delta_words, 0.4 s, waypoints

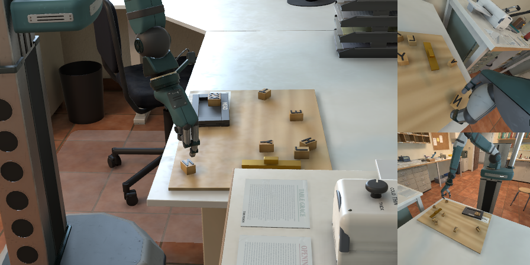R -55 658 1324, 0 97 25, 42 23 -88, 29, tips 15 16 124, 15 77 125, 6 43 74. Base. Camera 732, -2 43 90, 100 4 0

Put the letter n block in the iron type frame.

R left 4 down 13 near 13 cw 2 open 1t500500500i500500500m500500500 B500500500
